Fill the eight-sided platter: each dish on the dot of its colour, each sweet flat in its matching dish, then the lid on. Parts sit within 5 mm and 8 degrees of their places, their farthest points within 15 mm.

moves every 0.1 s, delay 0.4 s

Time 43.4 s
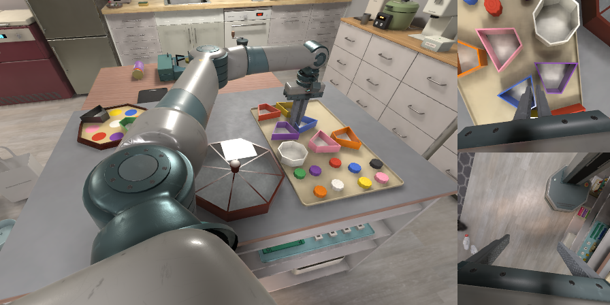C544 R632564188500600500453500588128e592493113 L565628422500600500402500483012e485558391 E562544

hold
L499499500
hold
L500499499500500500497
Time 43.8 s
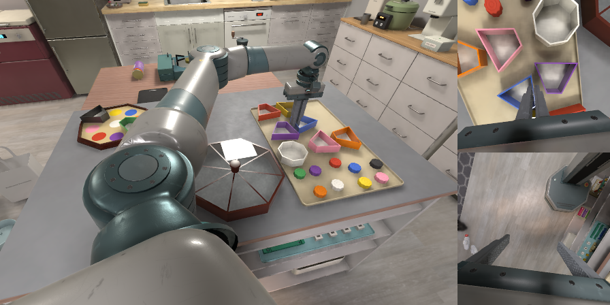C544 R632564188500600500453500588128e592493113 L565628422500600500402500483004e486558391 E562544

hold
hold
L499499499500500500504
L499498499
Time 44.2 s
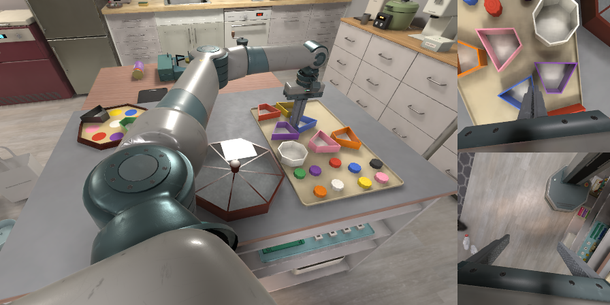C544 R632564188500600500453500588128e592493113 L565628422500600500402500483002e486558391 E562544

L499489499
L499478499
L498462500
Re502499503 L495451500e498480500
L484452501500498500500
L471461503500495500500
L452476506500488500500
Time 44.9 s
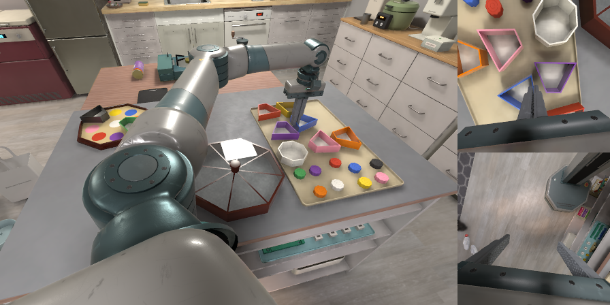C544 R632564188500600500453500588128e592493113 L565626422500600500402500483002e486557391 E562544

L436488510500481500500
L424495511500474500500
L418498512500468500500
L417499512500465500500
